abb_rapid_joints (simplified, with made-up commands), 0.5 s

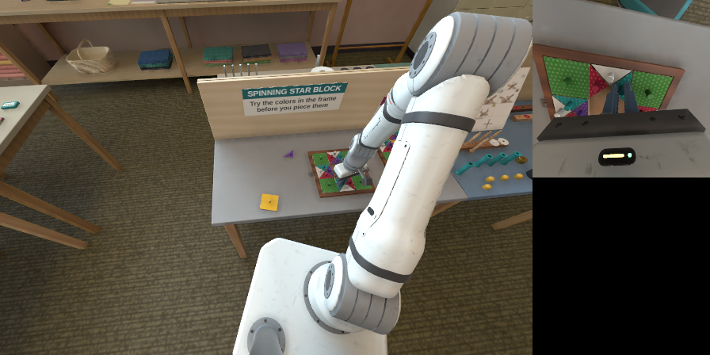R joints 3 36 125 1 18 -39, 480 -21 28, 0 1 -100, -58 82 0, 9. Torso joints 539. Base. Camera -9 168 736, 52 14 -84, 25 -97 0
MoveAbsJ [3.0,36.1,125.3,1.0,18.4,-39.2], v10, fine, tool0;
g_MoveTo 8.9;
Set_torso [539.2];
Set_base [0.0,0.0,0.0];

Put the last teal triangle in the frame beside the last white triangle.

g_MoveTo 21.9;
